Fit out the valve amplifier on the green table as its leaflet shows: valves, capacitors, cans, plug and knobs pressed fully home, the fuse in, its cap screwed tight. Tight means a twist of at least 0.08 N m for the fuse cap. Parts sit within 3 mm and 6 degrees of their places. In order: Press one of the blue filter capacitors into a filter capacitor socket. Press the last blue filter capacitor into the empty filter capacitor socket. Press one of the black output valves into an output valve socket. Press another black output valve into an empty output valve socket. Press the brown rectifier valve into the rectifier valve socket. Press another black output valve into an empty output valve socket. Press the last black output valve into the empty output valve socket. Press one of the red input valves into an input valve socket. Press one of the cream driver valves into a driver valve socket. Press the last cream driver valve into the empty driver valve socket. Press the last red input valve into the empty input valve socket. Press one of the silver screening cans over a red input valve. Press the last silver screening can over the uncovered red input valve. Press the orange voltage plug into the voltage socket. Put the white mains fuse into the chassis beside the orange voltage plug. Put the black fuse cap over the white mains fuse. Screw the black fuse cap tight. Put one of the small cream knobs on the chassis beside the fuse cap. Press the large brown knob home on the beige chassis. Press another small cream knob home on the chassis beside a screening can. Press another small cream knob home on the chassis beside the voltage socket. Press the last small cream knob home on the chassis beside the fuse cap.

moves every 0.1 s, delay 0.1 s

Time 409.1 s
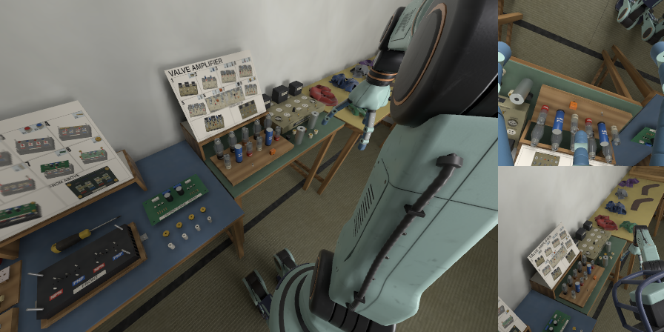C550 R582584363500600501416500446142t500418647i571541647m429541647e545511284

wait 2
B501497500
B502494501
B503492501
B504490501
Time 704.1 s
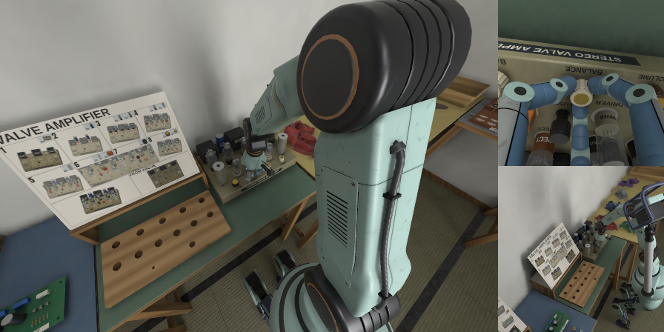C549 R502640357494600507402495480015t500486644i512509645m484508647e528517295

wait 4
R499501500
R499500500
hold
hold
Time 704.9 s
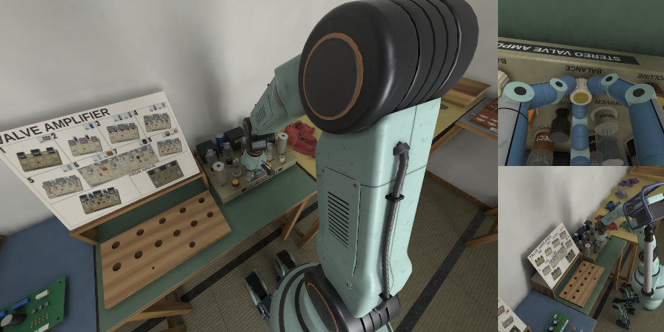C550 R502639356494600507402495480015t500486645i512509645m483508647e529516294

Rt500515492i482488488m522488487
Rt500501500i499500500m501500500
Rt500498500i502501500m498501500
R500500500t500496500i503502500m497502500
Rt500489500i509505500m492506499
Rt500474500i523512500m480513498
Rt500479501i520510501m484511499
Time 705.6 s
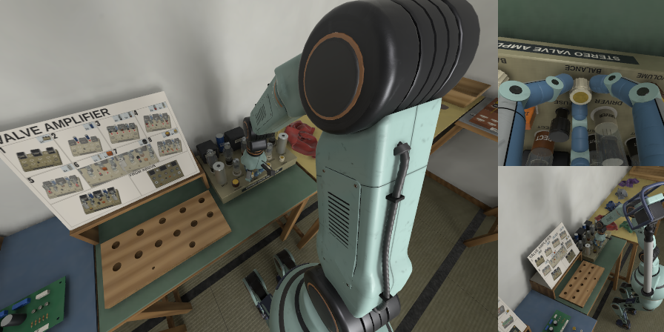C550 R502639356494600507402495480025t500480645i515511645m480510647e529516293

Ri514506501m489507500
Rm497502500
hold
R500499501
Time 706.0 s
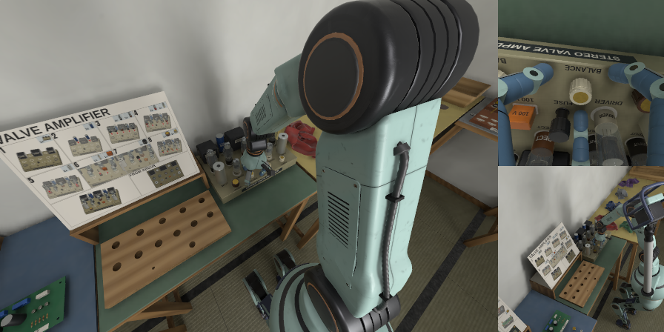C550 R502639356494600507402495480065t500460646i534520647m465520646e529516294

R500497501
R500493500
R500488499
R500478500
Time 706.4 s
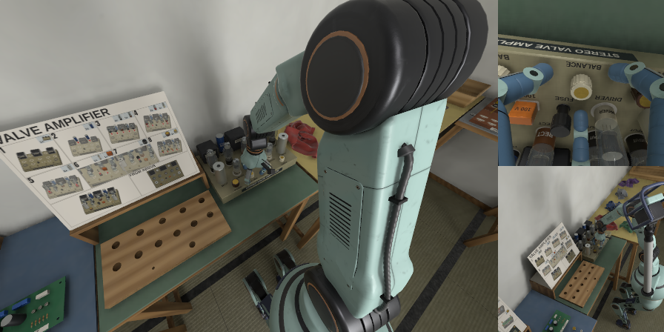C550 R502637356494600507402495480065t500460646i535520647m465520646e529516293

R500467500
R504460496499501499500
R511456491498502499500
R517456486497504498500
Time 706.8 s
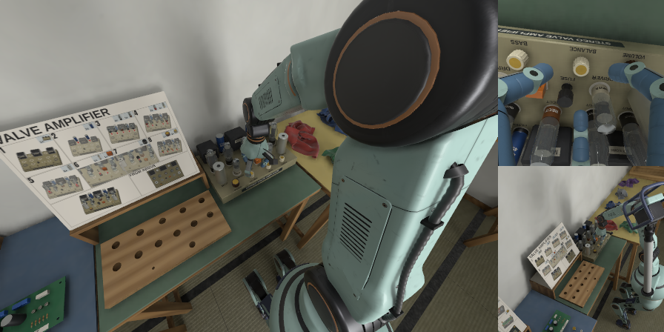C550 R503622355495600506402496481065t500460646i535520647m465520646e533512285

R520458483497506497500
R521462481496507497500
R522468481495507497500
R519479484496506497500
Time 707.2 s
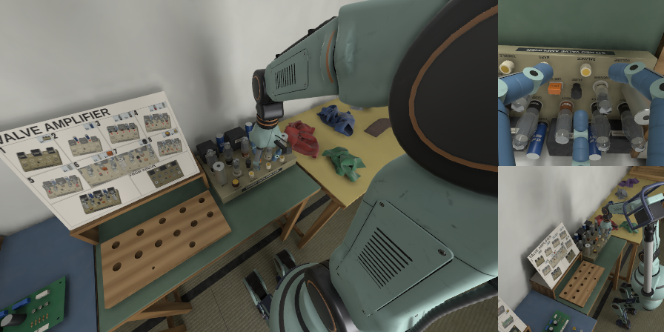C550 R512604347498600502401498490065t500460646i535520647m465520646e538508272

R513493488
R507501493
hold
R501500500
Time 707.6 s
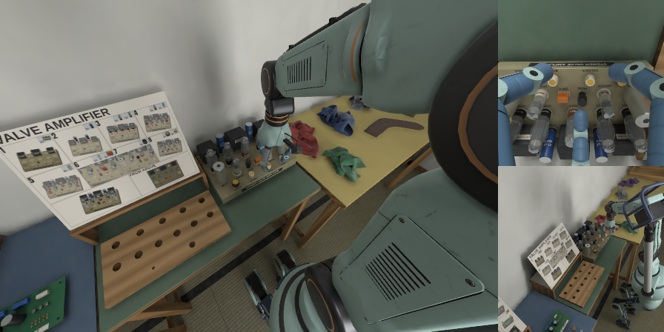C550 R517601343500600500400500494065t500460646i535520647m465520646e540507265

hold
hold
hold
hold
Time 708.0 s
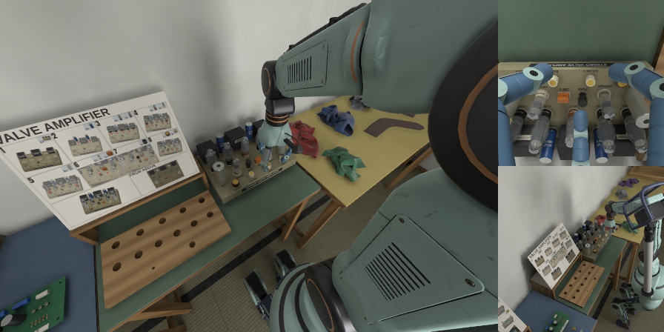C550 R517601343500600500400500494065t500460646i535520647m465520646e540507265

hold
hold
hold
hold
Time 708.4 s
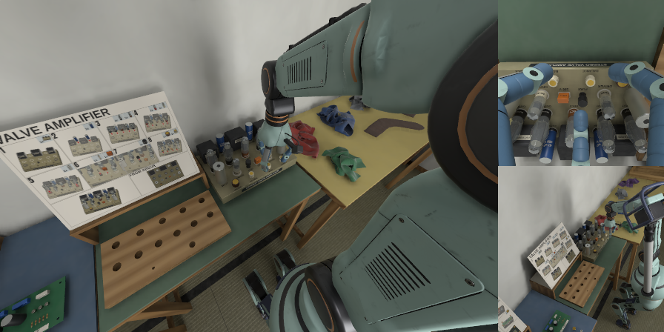C550 R517601343500600500400500494065t500460646i535520647m465520646e540507265

done
